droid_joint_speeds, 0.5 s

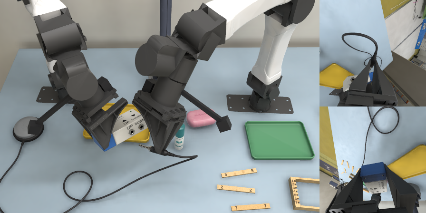R joints 31 -13 113 59 74 -99, 320 -135 998, 15 41 -90, -69 -61 -39, 60. L joints 52 3 95 47 96 -78, 362 13 1041, 43 -37 -82, 65 -50 57, 11. Camera 725 35 1606, -64 -4 -76, -6 100 0

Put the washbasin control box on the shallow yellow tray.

[0.00, 0.00, 0.00, 0.00, 0.00, -0.01, 0.34, -0.03, -0.25, 0.34, -0.25, -0.20, -0.92, 0.98]
